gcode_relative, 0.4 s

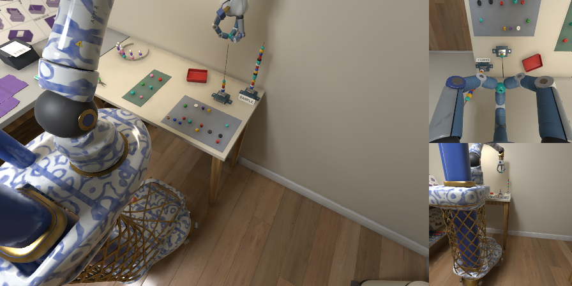R 589 -146 1078, 0 0 -100, 51 86 0, 13, tips 0 -14 131, 13 7 131, -13 7 131. Base. Camera -61 -405 1479, 50 21 -84, 47 -88 6

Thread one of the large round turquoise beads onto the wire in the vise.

G91 G1 X1.6 Y4.2 Z2.0 A0.0 B0.0 C0.0 S0.0
